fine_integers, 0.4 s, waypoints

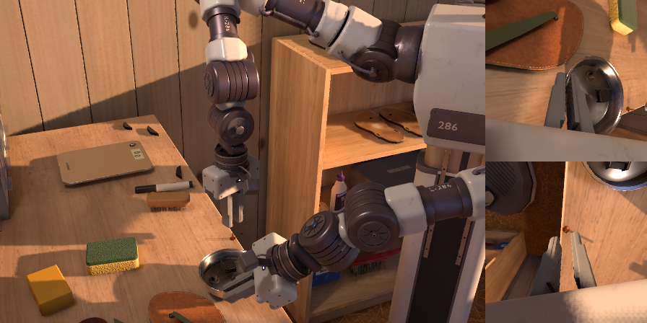R 335 -424 916, 2 2 -100, 91 -42 1, 17. L 514 -362 900, 10 -73 -67, -86 -41 32, 6. Camera 1135 -76 1543, -81 -33 -48, -38 92 0
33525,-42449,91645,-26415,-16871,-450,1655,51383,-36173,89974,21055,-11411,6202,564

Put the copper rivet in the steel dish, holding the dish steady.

33697,-42408,87941,-26546,-16806,-408,0,51339,-36194,89934,21021,-11446,6223,45
